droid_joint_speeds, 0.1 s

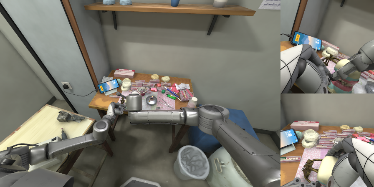R joints 61 12 -84 96 13 -78 132, 598 189 63, 15 47 -87, 96 -30 0, 74, tips 11 6 134, 24 96 135, 6 96 135, -11 96 131. L joints 8 50 -53 108 -51 -46 165, 572 215 33, 66 -59 -46, -72 -67 -19, 0, tips 22 -47 87, 19 -50 134, 7 -47 81, -10 -44 71. Torso joints 681. Camera 133 18 632, 69 14 -71, 19 -98 0

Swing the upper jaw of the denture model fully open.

[0.00, 0.00, 0.00, 0.00, 0.00, 0.00, 0.00, 0.29, 0.000, 0.000, 0.000, 0.000, 0.000, 0.000, 0.000, 0.000, 0.000, 0.000, 0.000, 0.000, 0.00, 0.00, 0.00, 0.00, 0.00, 0.00, 0.00, 1.00, 0.000, 0.000, 0.000, 0.000, 0.000, 0.000, 0.000, 0.000, 0.000, 0.000, 0.000, 0.000, 0.000]
